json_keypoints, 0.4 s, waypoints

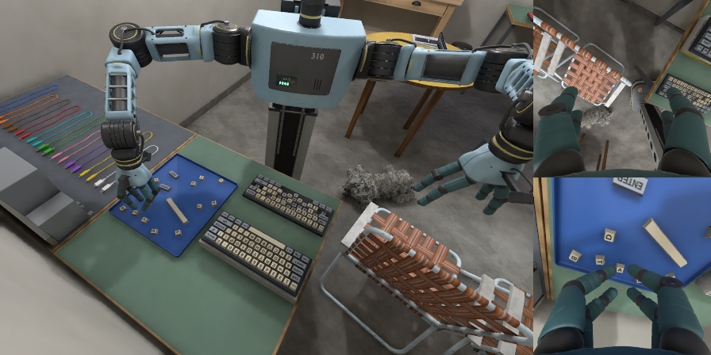R 483 -418 74, 25 2 -97, -3 100 1, 13, tips 18 -15 131, 19 15 131, -19 14 131, -19 -14 131. L 496 339 299, 0 0 -100, 0 -100 0, 112, tips 19 66 131, 19 -66 131, -19 -66 131, -19 66 131. Base. Camera 834 -35 688, -64 -4 -77, -13 99 6
{"right": {"points": [452.8, -420.2, 189.6, 483.6, -434.4, 73.3, 482.6, -401.1, 73.7], "thumb": [18.2, -14.9, 130.9], "index": [18.6, 14.6, 131.3], "middle": [-18.6, 14.3, 130.9], "ring": [-18.6, -14.4, 131.0]}, "left": {"points": [496.7, 339.1, 418.8, 496.5, 273.2, 298.8, 496.5, 404.9, 298.8], "thumb": [18.6, 66.1, 131.0], "index": [18.6, -66.1, 131.0], "middle": [-18.6, -66.1, 131.0], "ring": [-18.6, 66.1, 131.0]}, "base": [0.0, 0.0, 0.000]}

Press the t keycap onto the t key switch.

{"right": {"points": [470.7, -458.8, 169.5, 500.2, -477.7, 53.5, 503.0, -444.5, 53.6], "thumb": [18.1, -15.7, 130.8], "index": [18.6, 15.2, 131.4], "middle": [-18.6, 14.2, 130.9], "ring": [-18.6, -14.2, 131.0]}, "left": {"points": [496.9, 339.2, 418.7, 496.6, 273.3, 298.7, 496.6, 405.0, 298.7]}}
